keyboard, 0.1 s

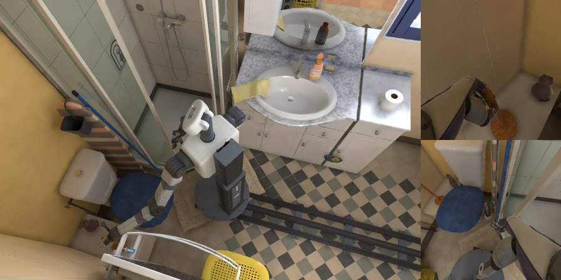R -343 1720 805, 13 79 -60, -83 42 37, 96, tips 15 -12 123, 21 106 124, 4 106 125, -13 107 122, -28 104 102. L -863 1950 245, -29 92 27, 67 0 74, 16, tips 14 -33 123, 20 -64 125, 4 -64 125, -13 -59 122, -28 -61 109. Base. Camera 2524, -7 89 45, 100 8 0

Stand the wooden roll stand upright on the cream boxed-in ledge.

L> f2 x15
